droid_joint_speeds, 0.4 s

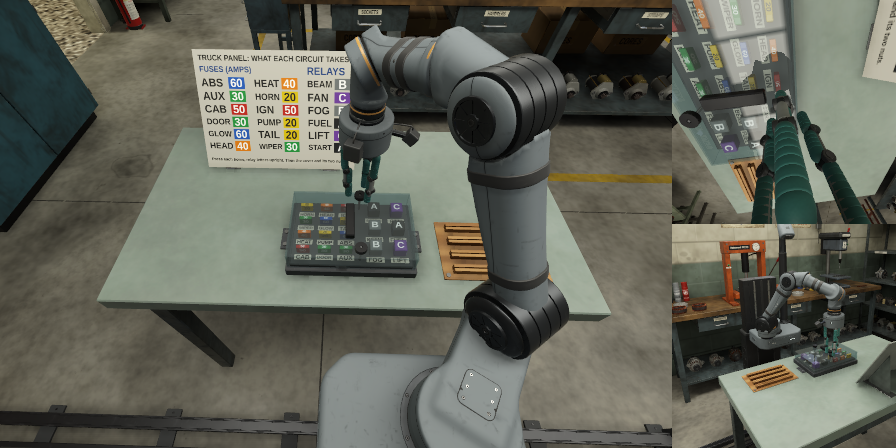R joints 31 -65 24 85 -24 83 -117, 511 130 105, 0 0 -100, 80 61 0, 37. Torso joints 622. Base. Head 2 54. Camera 13 171 647, 59 2 -81, 3 -100 0

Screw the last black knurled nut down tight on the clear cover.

[0.01, -0.02, 0.02, 0.07, 0.03, -0.11, -1.05, 0.71, 0.000, 0.000, 0.000, 0.000, 0.00, 0.00]
